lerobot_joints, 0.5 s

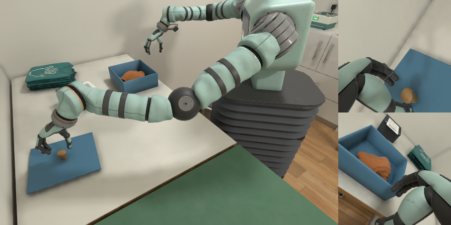R joints 50 64 -40 111 84 -73 40, 518 -209 922, -1 -1 -100, 84 54 -1, 53, tips 13 6 105, 18 72 105, 3 72 105. L joints 51 41 -3 51 46 -75 41, 661 481 862, 0 -1 -100, -90 -43 0, 45, tips 12 -10 105, 18 -68 105, 3 -68 105. Torso joints 237. Base. Camera 241 856 1335, 15 -78 -60, -98 -18 0
{"right_j1.pos": 49.9, "right_j2.pos": 64.0, "right_j3.pos": -40.4, "right_j4.pos": 110.7, "right_j5.pos": 83.9, "right_j6.pos": -72.8, "right_j7.pos": 40.0, "right_grip.pos": 66, "right_thumb_x.pos": 12.7, "right_thumb_y.pos": 6.5, "right_thumb_z.pos": 104.6, "right_index_x.pos": 17.9, "right_index_y.pos": 72.0, "right_index_z.pos": 105.2, "right_middle_x.pos": 3.2, "right_middle_y.pos": 72.3, "right_middle_z.pos": 105.1, "left_j1.pos": 51.2, "left_j2.pos": 40.8, "left_j3.pos": -3.2, "left_j4.pos": 51.2, "left_j5.pos": 46.0, "left_j6.pos": -75.3, "left_j7.pos": 40.6, "left_grip.pos": 56, "left_thumb_x.pos": 12.4, "left_thumb_y.pos": -10.1, "left_thumb_z.pos": 104.7, "left_index_x.pos": 17.9, "left_index_y.pos": -68.2, "left_index_z.pos": 105.4, "left_middle_x.pos": 3.4, "left_middle_y.pos": -68.0, "left_middle_z.pos": 105.4, "t1.pos": 237.3, "forward.pos": 0.0, "left.pos": 0.0, "turn_left.pos": 0.0}

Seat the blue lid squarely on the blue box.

{"right_j1.pos": 49.9, "right_j2.pos": 64.0, "right_j3.pos": -40.4, "right_j4.pos": 110.7, "right_j5.pos": 83.8, "right_j6.pos": -72.8, "right_j7.pos": 40.0, "right_grip.pos": 65, "right_thumb_x.pos": 12.8, "right_thumb_y.pos": 6.8, "right_thumb_z.pos": 104.6, "right_index_x.pos": 17.9, "right_index_y.pos": 72.6, "right_index_z.pos": 105.3, "right_middle_x.pos": 3.3, "right_middle_y.pos": 72.5, "right_middle_z.pos": 105.3, "left_j1.pos": 50.2, "left_j2.pos": 39.5, "left_j3.pos": -4.3, "left_j4.pos": 47.8, "left_j5.pos": 43.9, "left_j6.pos": -69.5, "left_j7.pos": 38.7, "left_grip.pos": 38, "left_thumb_x.pos": 12.5, "left_thumb_y.pos": -17.0, "left_thumb_z.pos": 104.7, "left_index_x.pos": 17.9, "left_index_y.pos": -59.1, "left_index_z.pos": 105.4, "left_middle_x.pos": 3.5, "left_middle_y.pos": -58.8, "left_middle_z.pos": 105.4, "t1.pos": 237.3, "forward.pos": -0.2, "left.pos": 0.0, "turn_left.pos": 0.0}
